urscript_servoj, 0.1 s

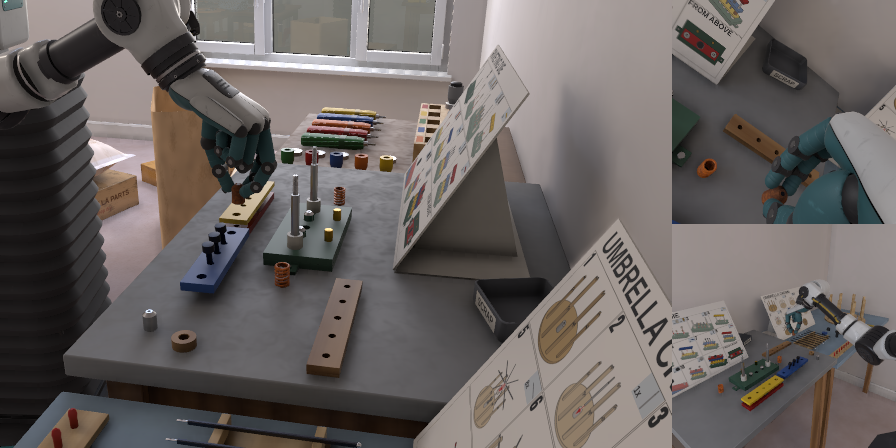R joints 46 43 73 38 -82 -4, 570 -555 960, -1 1 -100, 99 -16 -1, 8, tips 16 34 124, 24 56 125, 6 59 125, -10 43 56, -22 42 51. Torso joints 307. Base. Camera 675 -1300 1232, 2 92 -40, 100 -1 3
servoj([0.8023, 0.7529, 1.2656, 0.6580, -1.4330, -0.0618])
rq_move(234)
set_thumb([0.016, 0.034, 0.124])
set_index([0.024, 0.056, 0.125])
set_middle([0.006, 0.059, 0.125])
set_ring([-0.010, 0.043, 0.056])
set_little([-0.022, 0.042, 0.051])
set_torso([0.307])
set_base([0.000, 0.000, 0.0000])

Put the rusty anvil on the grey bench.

servoj([0.7507, 0.7941, 1.1619, 0.7222, -1.3097, -0.1377])
rq_move(255)
set_thumb([0.016, 0.044, 0.121])
set_index([0.023, 0.051, 0.124])
set_middle([0.006, 0.053, 0.122])
set_ring([-0.011, 0.043, 0.056])
set_base([0.000, 0.000, 0.0001])
